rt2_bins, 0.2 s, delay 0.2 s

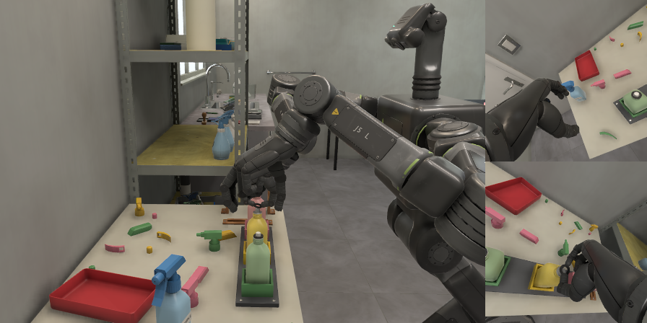R 423 18 161, -1 1 -100, 96 -29 -1, 8, tips 18 29 107, 19 60 108, 7 45 65, -10 42 58, -22 41 52. L 429 329 292, 0 0 -100, -100 0 0, 68, tips 15 -5 124, 24 -88 125, 6 -89 125, -10 -40 66, -22 -39 59. Base. Camera 436 1033 564, 3 -96 -26, -100 -3 0

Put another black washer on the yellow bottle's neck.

0 128 129 127 128 128 128 244 128 128 128 128 128 128 128 128 128 128 128 128 128 128 128 128 128 128 128 128 128 74 128 128 128 128 128 128 128 128 128 128 128 128 128 128 128 128 128 128
